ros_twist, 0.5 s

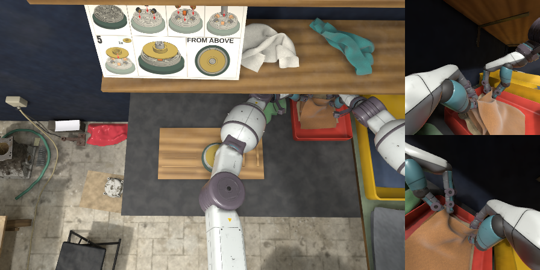R 1014 -77 53, 5 1 -100, 98 20 5, 0, tips 21 51 151, 30 69 154, 6 68 152. L 1011 33 67, 3 -73 -68, -86 33 -39, 0, tips 22 -47 154, 30 -64 155, 6 -60 154. Base. Camera 458 383 1209, 25 5 -97, 19 -98 0

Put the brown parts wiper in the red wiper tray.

right_twist: {linear: {x: 0.023, y: -0.004, z: -0.004}, angular: {x: 0.00, y: -0.05, z: 0.00}}
right_gripper: {position: 0.000}
right_thumb: {thumb_x: 0.000, thumb_y: 0.000, thumb_z: 0.000}
right_index: {index_x: 0.000, index_y: 0.000, index_z: 0.000}
right_middle: {middle_x: 0.000, middle_y: 0.000, middle_z: 0.000}
left_twist: {linear: {x: 0.022, y: 0.009, z: -0.002}, angular: {x: 0.01, y: 0.04, z: 0.03}}
left_gripper: {position: 0.000}
left_thumb: {thumb_x: 0.000, thumb_y: 0.000, thumb_z: 0.000}
left_index: {index_x: 0.000, index_y: 0.000, index_z: 0.000}
left_middle: {middle_x: 0.000, middle_y: 0.000, middle_z: 0.000}
cmd_vel: {linear: {x: 0.000, y: 0.000}, angular: {z: 0.000}}
